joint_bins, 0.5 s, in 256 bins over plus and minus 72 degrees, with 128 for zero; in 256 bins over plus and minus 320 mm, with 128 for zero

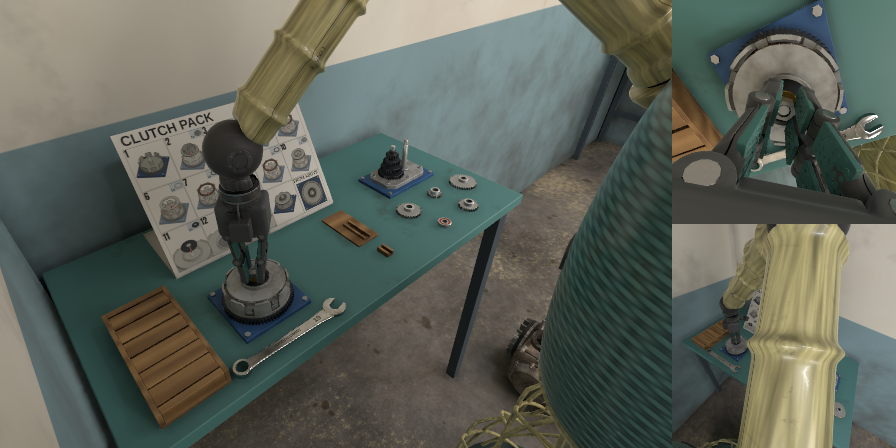R joints 131 -10 41 99 144 42 112, 638 198 91, -1 1 -100, -75 -66 0, 15. Torso joints 639. Base. Camera 179 522 597, 51 -62 -60, -78 -63 -1

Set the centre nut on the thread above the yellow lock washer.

126 130 130 128 124 129 157 59 128 128 128 128
